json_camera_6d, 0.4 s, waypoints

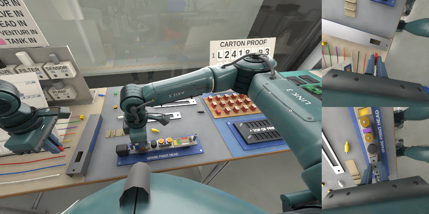R -72 128 469, 0 71 70, 16 69 -70, 17. L -331 130 399, -1 71 70, 14 70 -70, 7. Base. Head -8 45. Camera 1305, 0 -71 -71
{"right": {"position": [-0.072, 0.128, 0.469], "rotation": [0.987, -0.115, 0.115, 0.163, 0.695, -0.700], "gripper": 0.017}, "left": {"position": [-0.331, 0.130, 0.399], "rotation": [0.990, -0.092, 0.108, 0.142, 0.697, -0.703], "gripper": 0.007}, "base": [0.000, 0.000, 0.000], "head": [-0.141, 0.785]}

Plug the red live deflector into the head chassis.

{"right": {"position": [-0.072, 0.134, 0.474], "rotation": [0.987, -0.117, 0.115, 0.163, 0.701, -0.695], "gripper": 0.000}, "left": {"position": [-0.331, 0.130, 0.399], "rotation": [0.990, -0.092, 0.108, 0.142, 0.697, -0.703], "gripper": 0.000}, "base": [0.000, 0.000, 0.000], "head": [-0.140, 0.785]}
